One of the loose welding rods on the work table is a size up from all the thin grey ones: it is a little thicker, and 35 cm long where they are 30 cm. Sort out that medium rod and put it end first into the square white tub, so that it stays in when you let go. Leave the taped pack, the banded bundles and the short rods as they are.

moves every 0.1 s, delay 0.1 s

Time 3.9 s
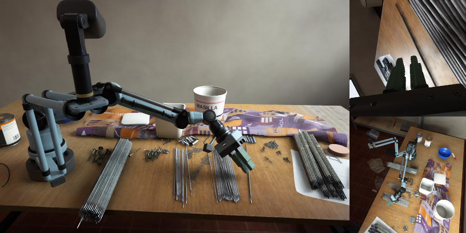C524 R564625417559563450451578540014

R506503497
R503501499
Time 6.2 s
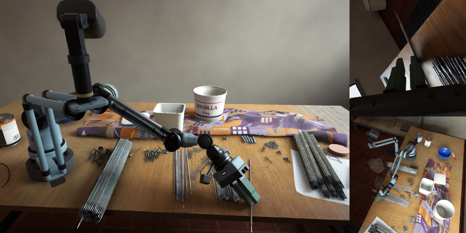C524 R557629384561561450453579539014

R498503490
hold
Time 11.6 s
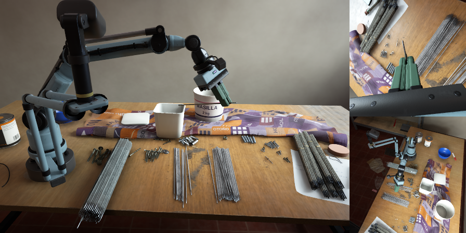C524 R542572434552585493429538440003

R498497515498495502500
R499499507
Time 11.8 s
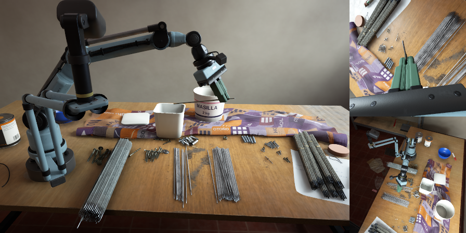C524 R542571441550587493433533434003

R500499503500499501500
hold
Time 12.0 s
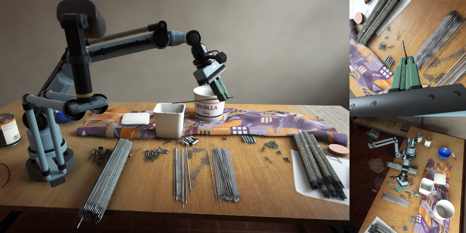C524 R541570442549587493433532433003

hold
hold
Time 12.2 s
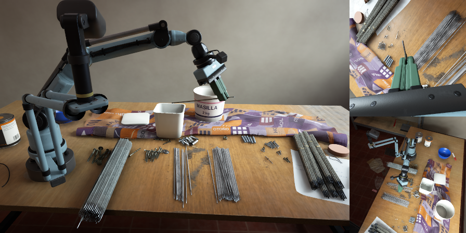C524 R541570442549587493433532433003

R497500503499500499500
R494501508497500498500
R487502516494500496500
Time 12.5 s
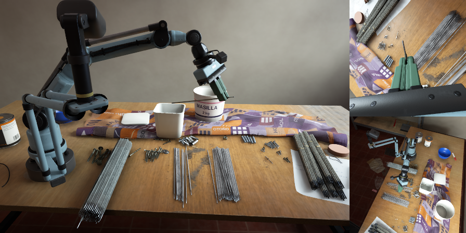C524 R541570442549587493433532433003

R481502522492501494500
R476504528491500493500
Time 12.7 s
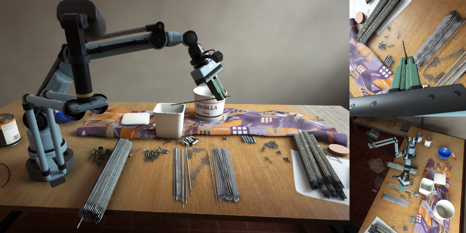C524 R539571445551585490434531431003

R475506530491500493500
R476509529490500493500
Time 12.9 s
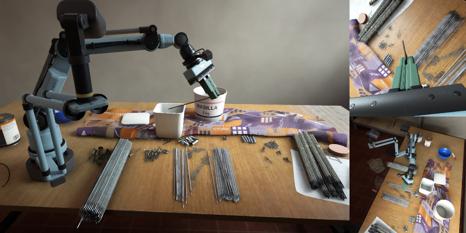C524 R535571449555582485435531430003

R479511526491500493500
R480513524492500494500
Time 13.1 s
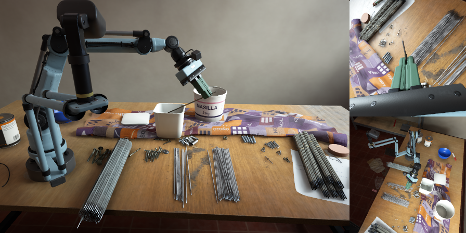C524 R529573457560577478437529427003

R481513523492500494500
R485513518494500496500
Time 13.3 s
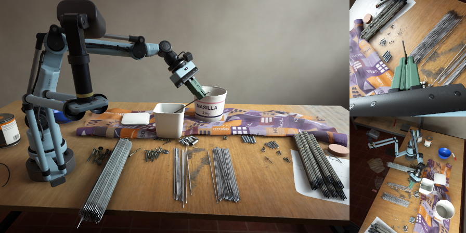C524 R525576462564572474439528426003

R490513512497500498500
R495513507
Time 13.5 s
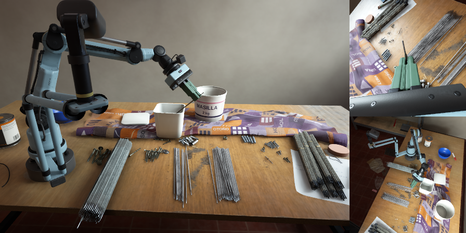C524 R521578466567568470440526424003

R498511503501500501500
R499508501
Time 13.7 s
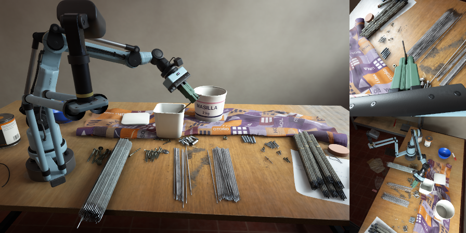C524 R520581467567568470440526424003

R499505501
hold
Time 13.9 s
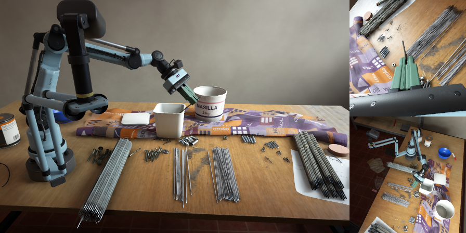C524 R520583468567568471440526424003

hold
hold
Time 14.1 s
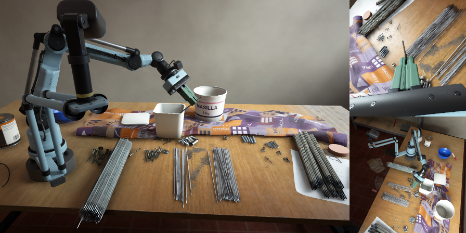C524 R519583468567569471440526424003

R500500500500500500533
hold
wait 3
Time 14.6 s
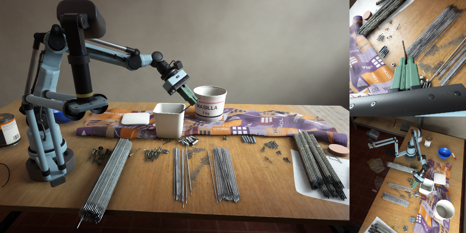C524 R519583468567569471440526424003

hold
hold
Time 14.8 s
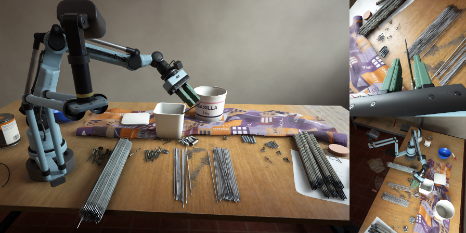C524 R519583468567569471440526424033

hold
R499498500
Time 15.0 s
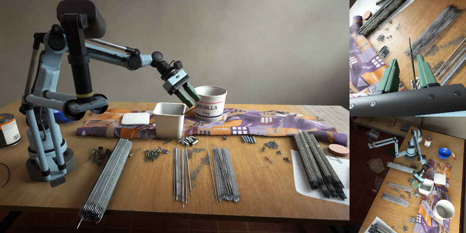C524 R519583468567569471440526424036

R496495501
R491490504
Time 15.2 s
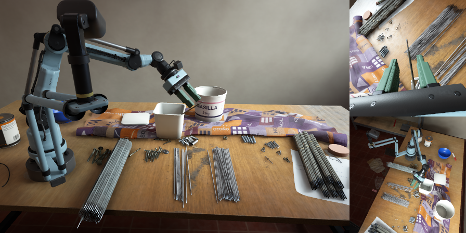C524 R519583468567569471440526424036

R485484507
R480480509
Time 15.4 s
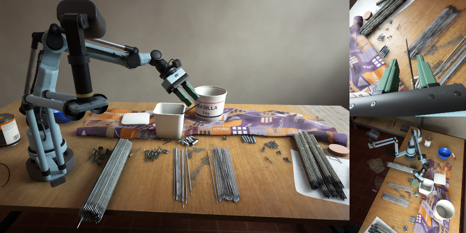C524 R518581468567569471440526424036

R479479510
R482481509
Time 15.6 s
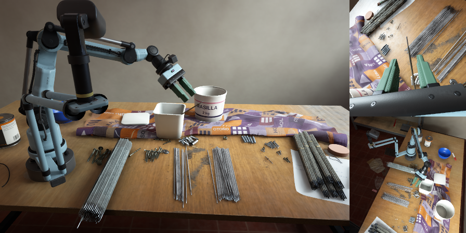C524 R515578470567569471440526424036

R488487506
R493493502
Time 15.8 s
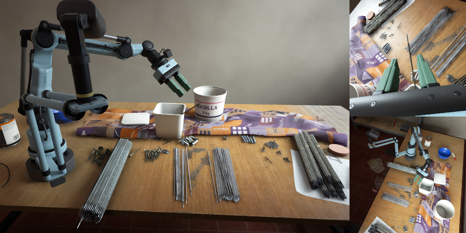C524 R510573472567569471440526424036

hold
hold
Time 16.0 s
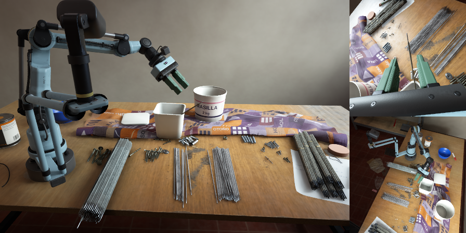C524 R508571473567569471440526424036

hold
hold
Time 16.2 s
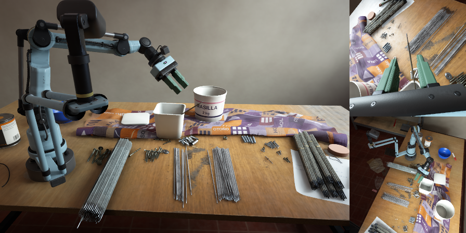C524 R508571473567569471440526424036

hold
hold
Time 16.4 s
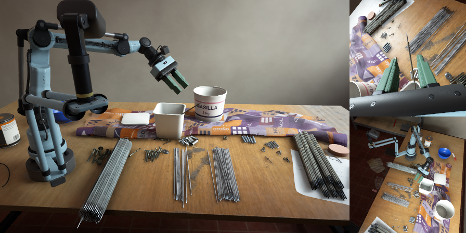C524 R508571473567569471440526424036

hold
hold
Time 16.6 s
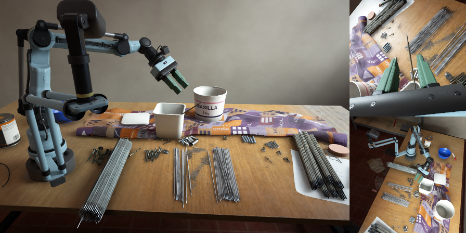C524 R508571473567569471440526424036

hold
hold
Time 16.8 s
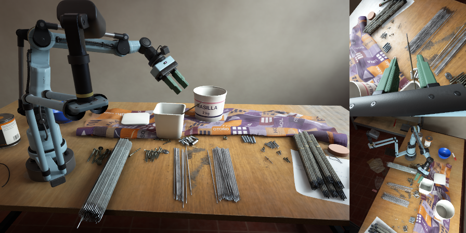C524 R508571473567569471440526424036

done
